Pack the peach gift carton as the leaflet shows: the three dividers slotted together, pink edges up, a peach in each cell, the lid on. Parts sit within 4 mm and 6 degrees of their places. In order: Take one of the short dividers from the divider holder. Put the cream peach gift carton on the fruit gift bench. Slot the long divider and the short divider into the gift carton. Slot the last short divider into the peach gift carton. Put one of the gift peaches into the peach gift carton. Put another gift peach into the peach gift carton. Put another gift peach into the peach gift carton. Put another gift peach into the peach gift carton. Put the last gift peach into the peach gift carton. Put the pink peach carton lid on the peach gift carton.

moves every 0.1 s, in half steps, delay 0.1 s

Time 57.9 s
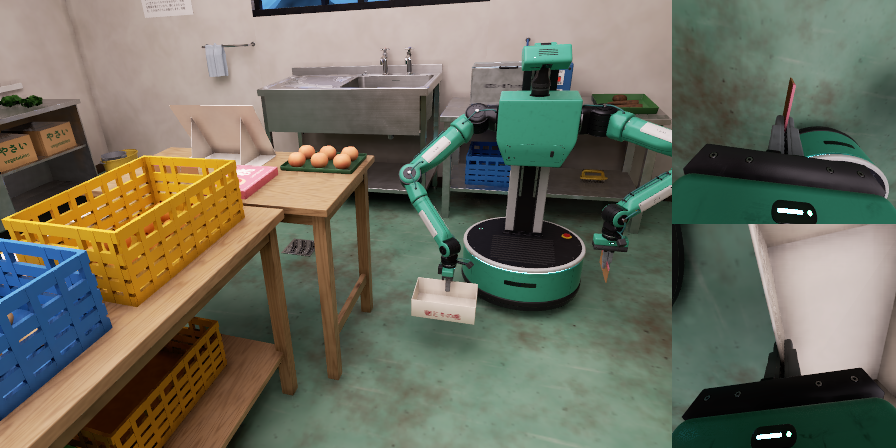C525 R610800691500600501469500405003e576687754 L745750642500600500406500534002e824649657

R530442428
R526442430
R526440430
R527440428500502500500
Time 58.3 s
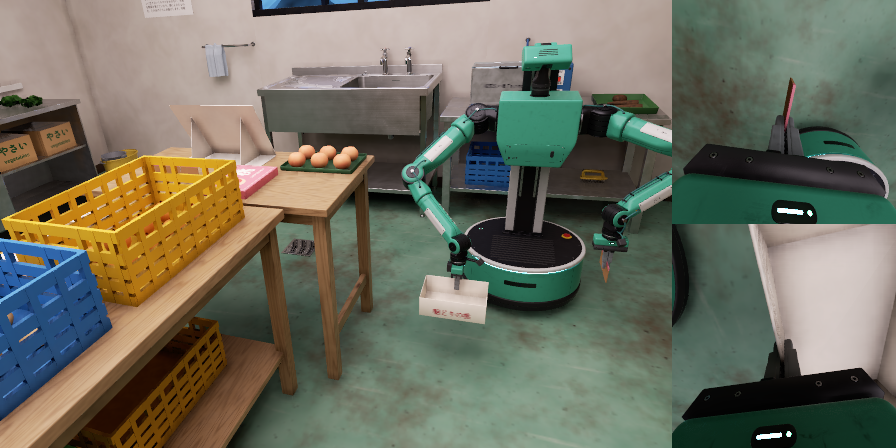C525 R616788675500600500468500405003e578684744 L745750642500600500406500534002e824649658

R529440429
R529440429
R528440431497500501500
R527440428497502501500
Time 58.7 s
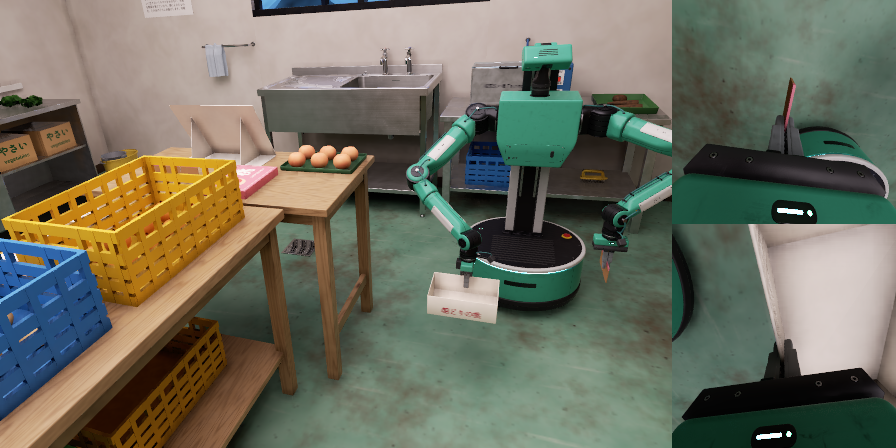C525 R622775660500600501467501406003e582681733 L745750642500600500406500534002e824649658

R529442429
R528442431e532476445
R524446438
R520454447497502501500
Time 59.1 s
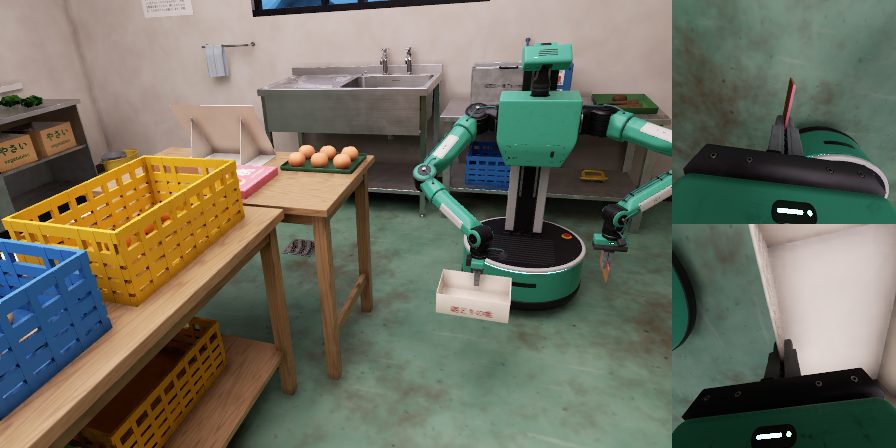C525 R627763645500600501467500406003e589676722 L745750642500600500406500534002e824649658

R515468465
R509478478
R504490491
hold
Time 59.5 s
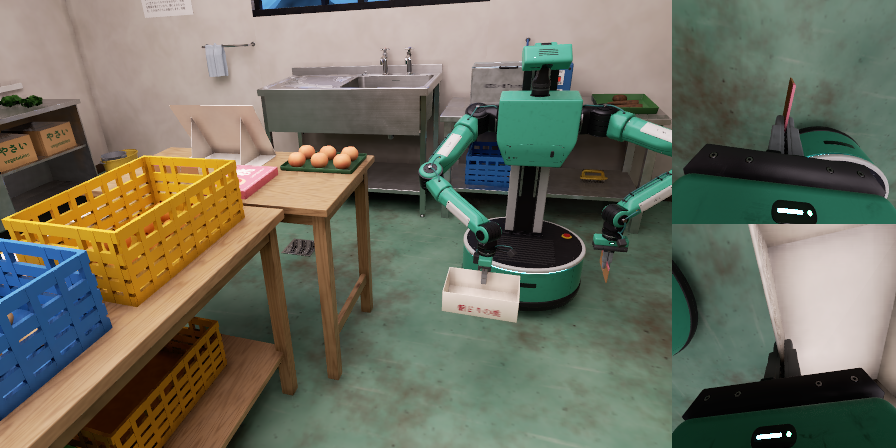C525 R630758638500600500466500406003e592674718 L745750642500600500406500534002e824649658

hold
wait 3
R497496501
hold
R499496502
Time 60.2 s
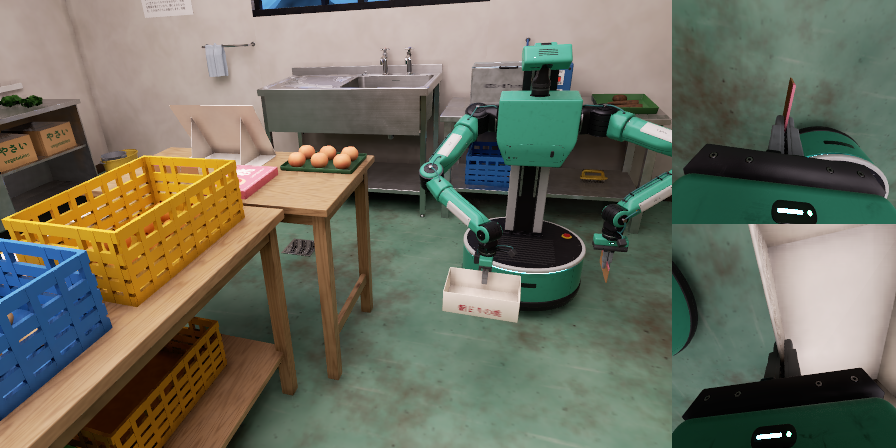C525 R630758638500600500466500406003e592674718 L745750642500600500406500534002e824649658

hold
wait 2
R499492502 L499494502
R500484500e504488497 L499486502e496488498
R500474500e504476496 L500474500e496476498
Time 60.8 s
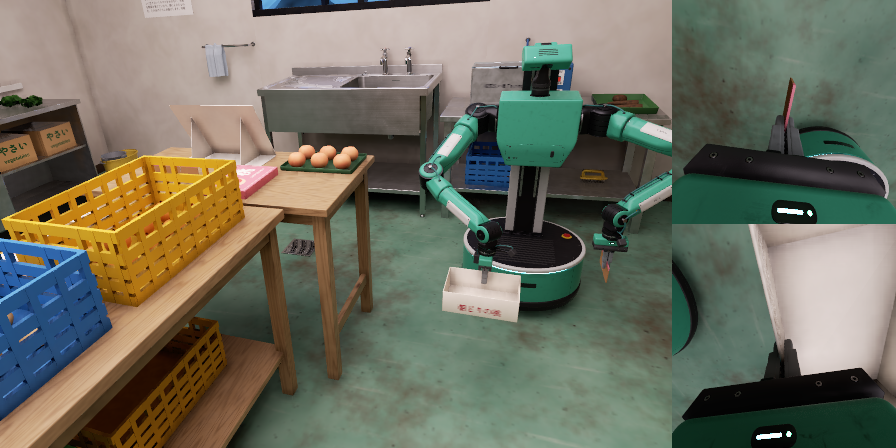C525 R630757638500600500466500406003e591673718 L745750642500600500406500534002e824648658

R500466500e504466497 L502466501e496468498
R499458502e503462499 L501460503e498464499
R500448500e501456498 L499450502e498456499
R499442502e499454497 L499442502e500454500
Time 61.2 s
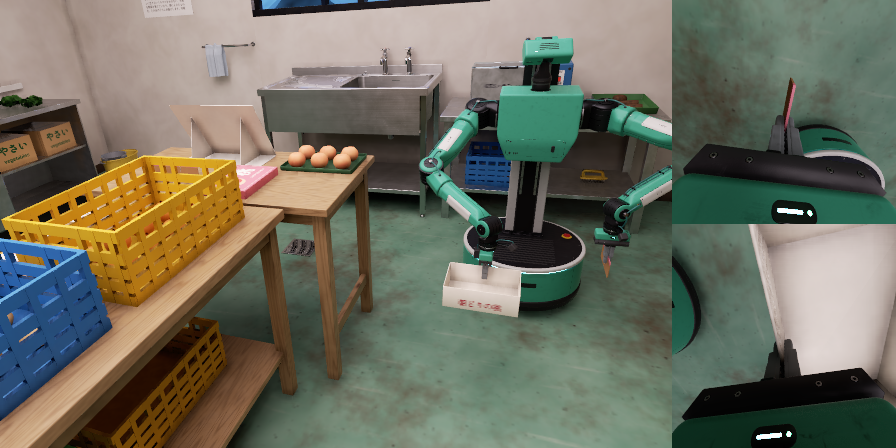C525 R630749638500600500466500406003e591665718 L745742642500600500406500534002e824640658

R499444502e499454497 L499446502e500454500
R500452500e504458497 L499454502e496458498
R500454500e504458497 L499454502e496458498
R500456500e504458497 L500456500e496458498
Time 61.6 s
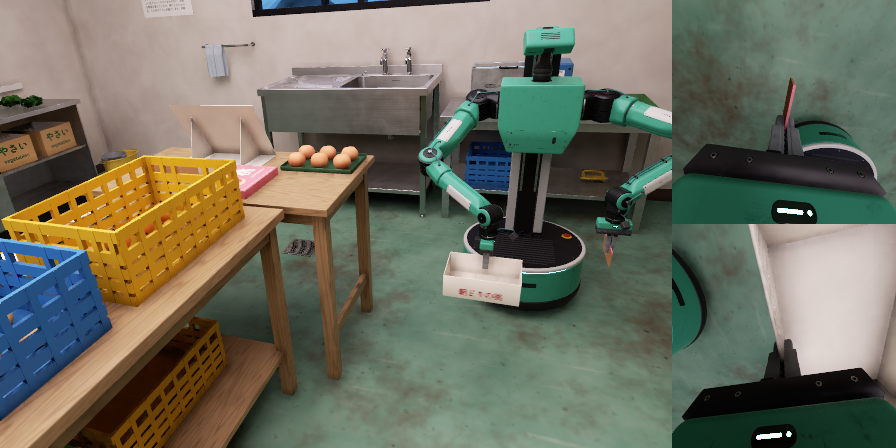C525 R630739638500600500466500406003e591655718 L745731642500600500406500534002e825630658

R499454502e504458497 L500456500e496458498
R501454503e504458497 L501456503e496458498
R499452502e504458497 L501454503e496456498
R500452500e504456497 L499452502e496456498
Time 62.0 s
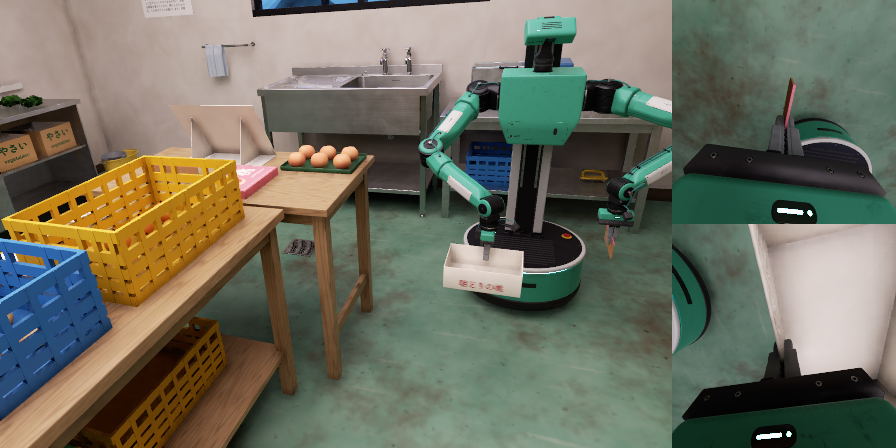C525 R630729638500600500466500406003e591645718 L745722642500600500406500534002e825620658

R500452500e504456497 L499452502e496456498
R499452502e504456497 L499454502e496456498
R499452502e504456497 L500454500e496456498
R499450502e502456496 L500452500e498456499
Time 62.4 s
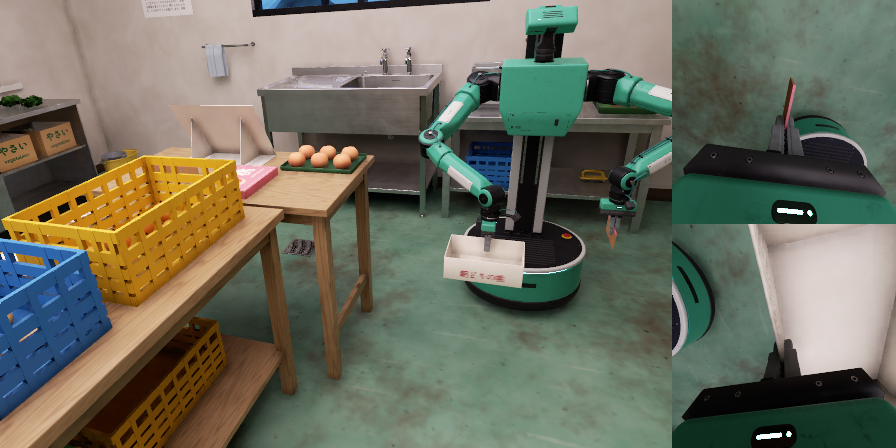C525 R630719638499600500466500406003e591635718 L745712642500600500406500534002e825610658

R499452502e502458496 L501452503e498458499
R499454502e504460497 L501454503e498458499
R502454501e504458497 L499456502e496458498
R502454501e504458496 L499456502e495458497
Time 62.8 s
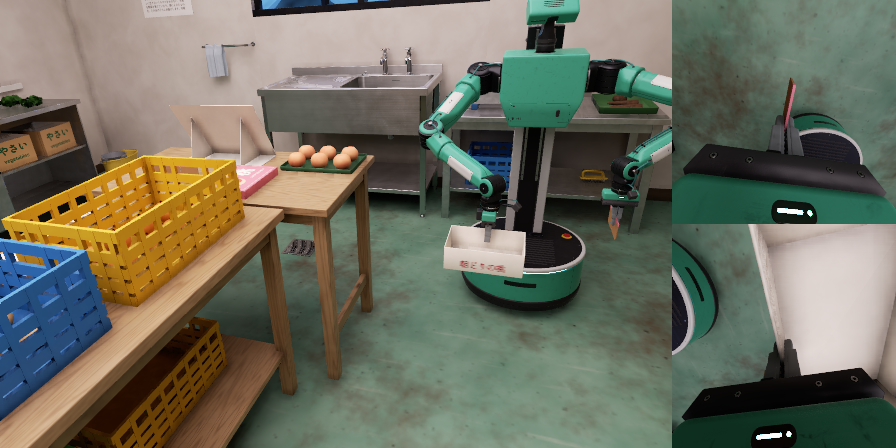C525 R630710638500600500466500406003e591626718 L745702642500600500406500534002e825601658

R499456502e504460497 L499458502e495460497
R499456502e504460497 L499456502e496458498
R499454502e504458497 L499456502e496458498
R499458502e506458496 L501458503e496460498
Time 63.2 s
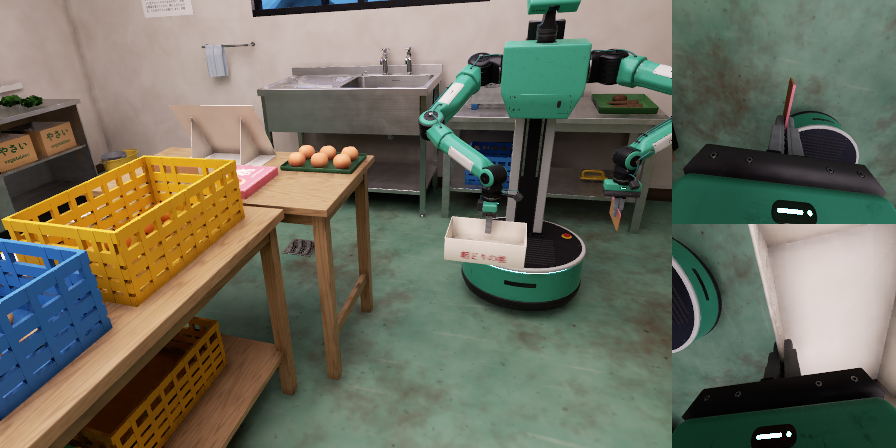C525 R630700638500600500466500406003e591617718 L745693642500600500406500534002e825592658

R499466502e508464497 L501466503e493464496
R499476502e506476496 L499478502e493476496
R499486502 L499488502e493490496
hold
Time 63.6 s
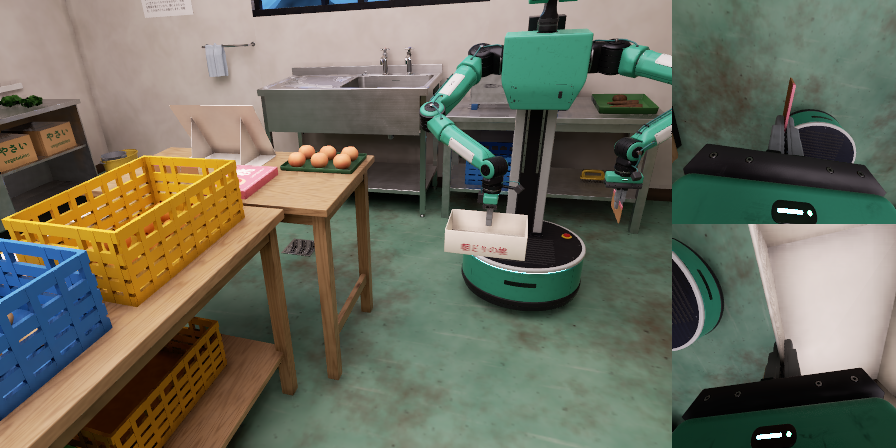C525 R630695638500600500466500406003e591611718 L745687642500600500406500534002e824586658

hold
hold
hold
R500492500 L500492500
R500482500e504488496 L500484500e498488499
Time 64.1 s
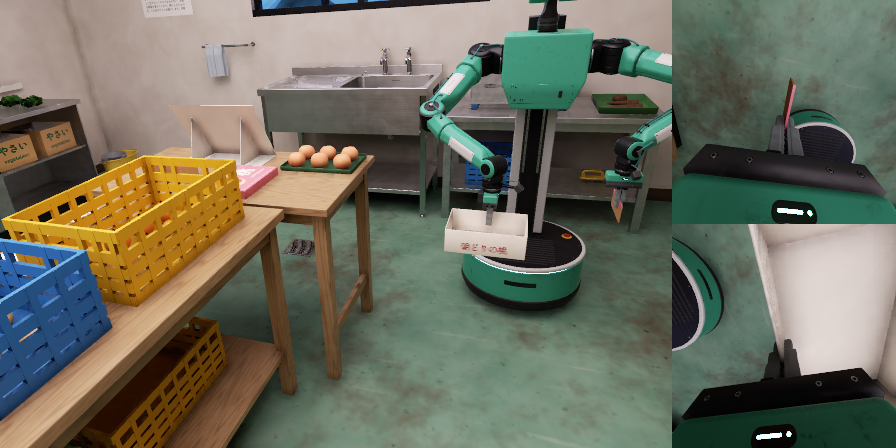C525 R630694638500600500466500406003e591611718 L745687642500600500406500534002e824586658

R499472502e504476496 L499474502e496476498
R501464503e504466497 L501464503e495468497
R501458503e504462497 L501458503e496462498
R499448502e502456496 L499450502e498456499
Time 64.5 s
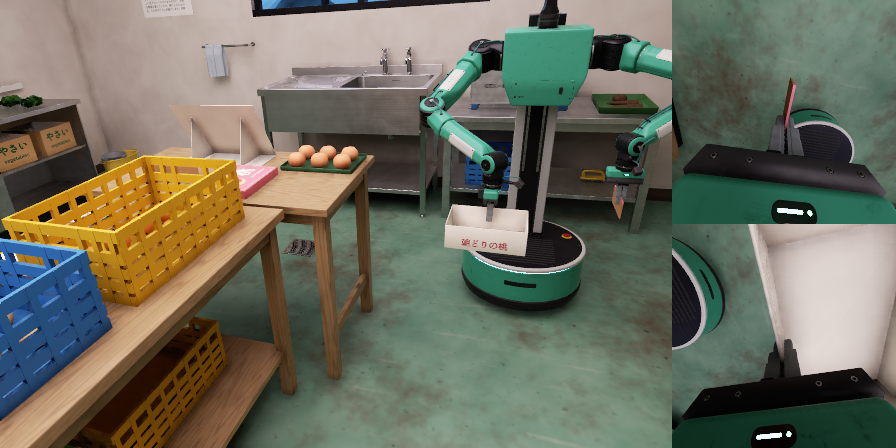C525 R630689638500600500466500406003e591604718 L745681642500600500406500534002e825579658

R499442502e501452498 L499444502e498452499
R499444502e502454496 L499446502e498454499
R499448502e504456497 L499450502e496456498
R499454502e504456496 L501454503e496456498
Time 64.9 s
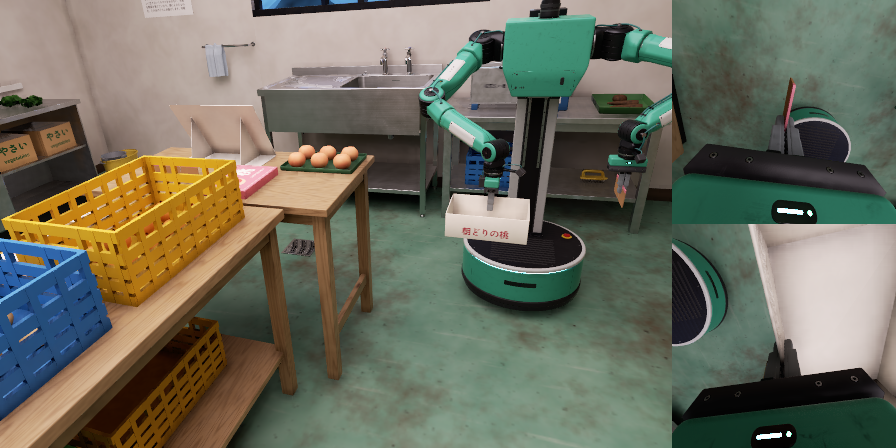C525 R630677638499600500466500406003e591594718 L745670642500600500406500534002e825569658

R499452502e504454496 L499450502e496454498
R500450500e504456496 L499450502e496454498
R499450502e504456497 L501452503e496456498
R501452503e504456497 L500454504e496456498
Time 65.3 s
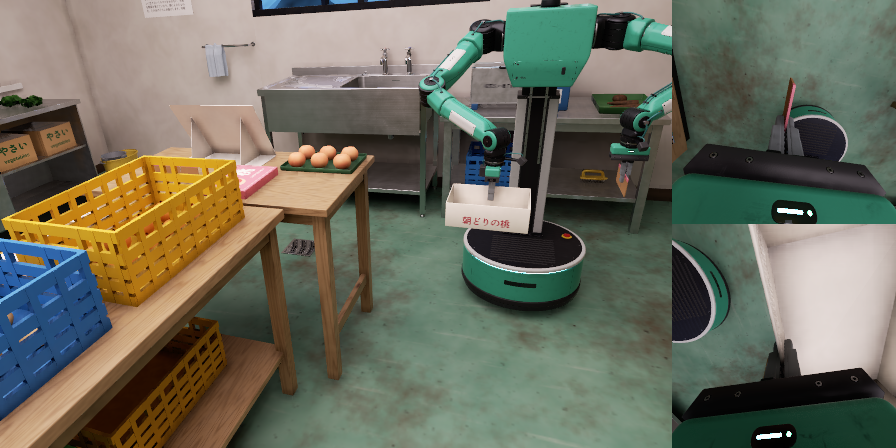C525 R630667638500600500466500406003e591584718 L745660642500600500406500534002e825558658

R501450503e504456497 L498452504e495456497
R499450502e504456496 L499452502e495456497
R499452502e504456496 L499454502e496456498
R499454502e504456496 L501454503e496456498
